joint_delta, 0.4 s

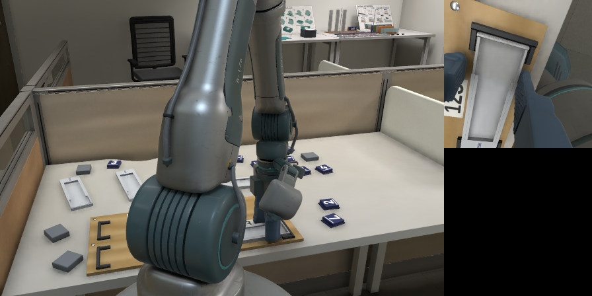R joints 49 20 138 -8 28 -121, 237 -261 22, -11 3 -99, -98 18 12, 61. Torso joints 60. Base. Camera -401 147 532, 84 -38 -38, -41 -91 0

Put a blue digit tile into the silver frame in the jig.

R500480497506523495500 B500500500
